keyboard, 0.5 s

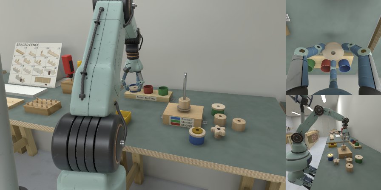R -57 356 926, -1 100 -1, -65 0 76, 50, tips 0 -32 146, 29 17 146, -29 16 146. Base. Camera 458, -2 40 92, 100 5 0

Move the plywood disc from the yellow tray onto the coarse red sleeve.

> d55 r10 w80 e14 x15
